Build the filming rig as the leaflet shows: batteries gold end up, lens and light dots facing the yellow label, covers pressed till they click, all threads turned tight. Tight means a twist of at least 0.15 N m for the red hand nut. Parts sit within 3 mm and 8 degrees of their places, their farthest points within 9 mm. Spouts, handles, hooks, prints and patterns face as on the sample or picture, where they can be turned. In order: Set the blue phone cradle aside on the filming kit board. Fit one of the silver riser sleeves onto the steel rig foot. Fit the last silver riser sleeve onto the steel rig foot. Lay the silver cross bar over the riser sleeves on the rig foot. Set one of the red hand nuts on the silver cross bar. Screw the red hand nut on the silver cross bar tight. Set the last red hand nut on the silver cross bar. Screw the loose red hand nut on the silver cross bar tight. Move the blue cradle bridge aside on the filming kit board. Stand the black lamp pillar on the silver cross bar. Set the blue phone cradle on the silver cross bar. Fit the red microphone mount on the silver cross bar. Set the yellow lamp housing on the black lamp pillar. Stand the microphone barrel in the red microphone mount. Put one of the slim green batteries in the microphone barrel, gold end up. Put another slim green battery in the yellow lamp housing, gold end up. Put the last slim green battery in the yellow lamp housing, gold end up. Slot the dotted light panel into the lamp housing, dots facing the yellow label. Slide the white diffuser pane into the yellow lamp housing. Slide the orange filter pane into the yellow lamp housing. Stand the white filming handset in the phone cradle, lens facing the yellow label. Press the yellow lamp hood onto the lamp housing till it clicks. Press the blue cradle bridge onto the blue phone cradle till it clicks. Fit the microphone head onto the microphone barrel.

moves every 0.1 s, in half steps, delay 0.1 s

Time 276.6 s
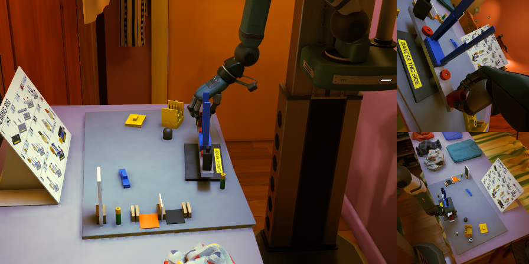C528 R507698651487597519409497458021t513528624i523563624m506564624e558562659

R503502503
R501500502
hold
hold
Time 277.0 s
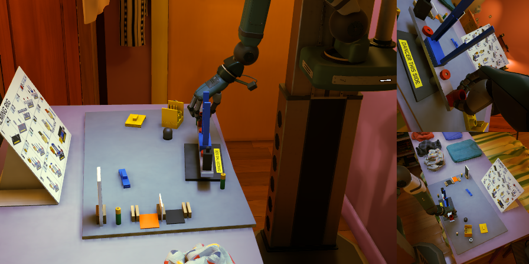C528 R508698651489597520409498458021t514528624i523564624m506565624e559561660

Rt502516495i499493498m500493497
Rt499500500i500499500m500499500
R501500502t500498500i500502500m500502500
Rt500496500i500504500m500504500
Rt501489500i500511500m500511500
R500502500500500500500t501476500i501526500m500523500
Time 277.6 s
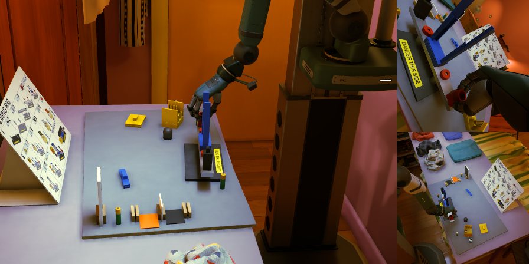C528 R508698651489597520409498458028t514525624i524567624m506568625e559561660

R500500500t501481500i500522500m500520500
R500500500i500512500m501512500
Rt500497500m501503500
hold
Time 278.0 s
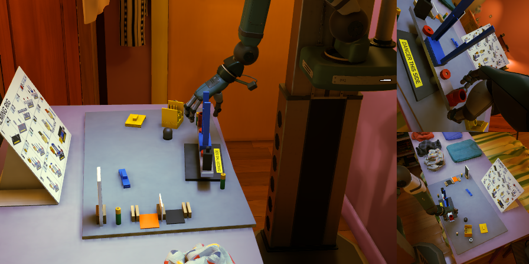C528 R508698652489597520409499458069t515505624i524590625m506589625e559561660

hold
R500498500
R500490500
R500474500
R494468508498506499500
R483474522493516498500
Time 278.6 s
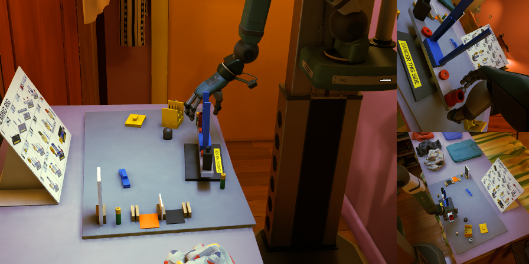C528 R508696652489597520409498458069t515505624i524589625m507589625e561559660

R473484535489524497500
R465494544487530498500
R460500549485532498500
R459502552485534498500
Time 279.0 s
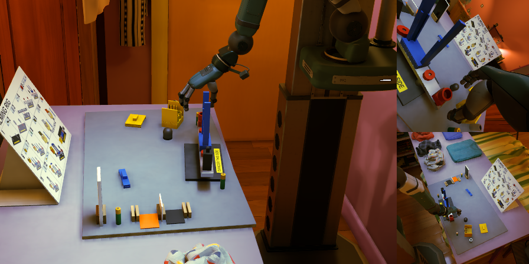C528 R503692658494599514404498473069t515505624i524589625m507589625e563557664

R459500554485534498500
R461500553485534498500
R461502553485532500500
R461502553485532500500
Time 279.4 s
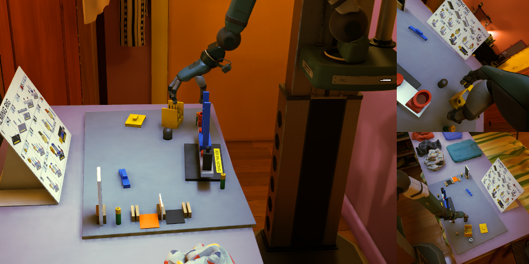C528 R494692668498600503400498499069t515505624i524589625m507589625e560559669

R463502552485530500500
R466502548488528501500
R472510539490524501500
R478520531492518500500
